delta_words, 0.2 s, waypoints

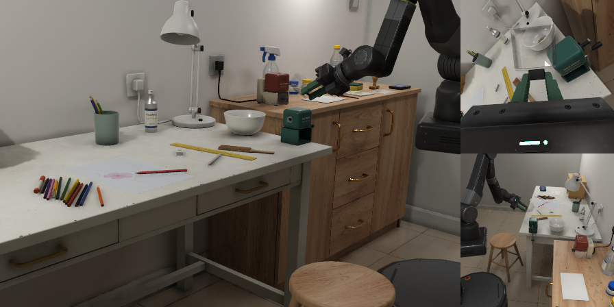R 255 252 1782, -67 53 52, 74 49 45, 27. Camera 1185, 1 25 97, 100 -3 0

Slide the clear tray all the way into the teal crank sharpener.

R right 39 down 14 near 10 tipaway 3 ccw 9 tipright 11 close 27
